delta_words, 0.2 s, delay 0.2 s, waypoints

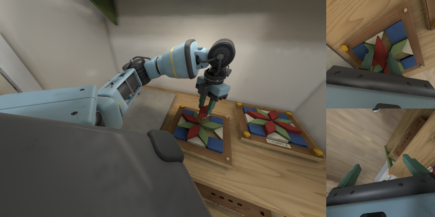R 292 138 -111, 0 100 0, -37 0 93, 110. L 172 287 359, 1 100 0, 41 0 -91, 35. Base. Head 68 39. Camera 1199, 0 63 78, 100 0 0

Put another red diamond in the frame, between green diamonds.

R right 0 L right 13 down 5 near 9 cw 2 close 35 B500500500 E499500
